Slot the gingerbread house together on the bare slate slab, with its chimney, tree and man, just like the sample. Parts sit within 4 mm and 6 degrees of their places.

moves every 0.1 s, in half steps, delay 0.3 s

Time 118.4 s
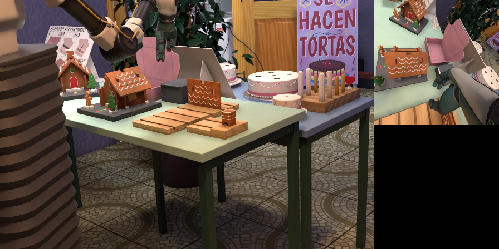C515 R472573750488596474493525597032t515523624i523570626m507570625r490540566l478539559e441549678

R567496459518532514500
R567496461518532514500
R567496461518532514500
R565498461516532514500
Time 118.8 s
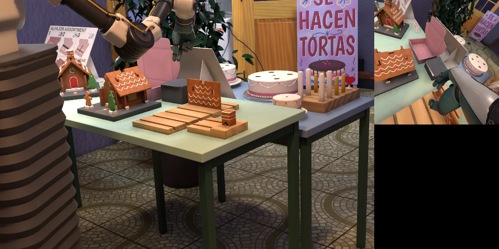C515 R486573743474596490514514598032t515523624i523570626m507570625r490540566l478539559e455545660

R567498461516532514500
R567498461516532514500
R567498461518532514500
R565500459518532514500
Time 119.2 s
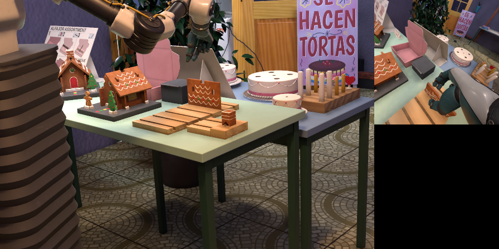C515 R499573736464593508535505594032t515523624i523570626m507570625r490540566l478539559e464536643

R565502459516532514500
R563512461516532514500
R561530463516532512500
R546560473512524508500
